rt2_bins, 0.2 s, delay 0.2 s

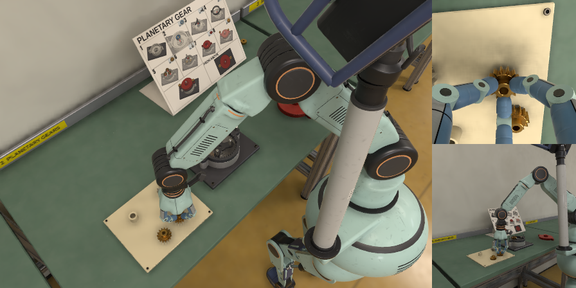R 202 466 39, 1 1 -100, -92 38 0, 15, tips 0 -16 146, 14 8 146, -13 7 146. Base. Camera -216 601 969, 49 -31 -81, -54 -84 -1

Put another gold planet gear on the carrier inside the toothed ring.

0 136 112 150 128 128 100 255 128 129 127 127 127 127 129 127 127 128 128 128
